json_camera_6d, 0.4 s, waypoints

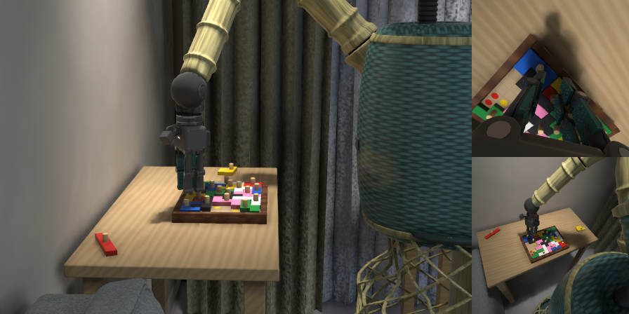R -112 65 1645, 0 98 22, -45 -19 87, 27. Camera 502, 0 -98 -22
{"arm": {"position": [-0.112, 0.065, 1.645], "rotation": [-0.894, 0.095, -0.438, -0.448, -0.194, 0.873], "gripper": 0.027}}

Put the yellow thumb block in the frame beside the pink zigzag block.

{"arm": {"position": [-0.078, 0.034, 1.782], "rotation": [-0.777, 0.142, -0.614, -0.630, -0.169, 0.758], "gripper": 0.028}}
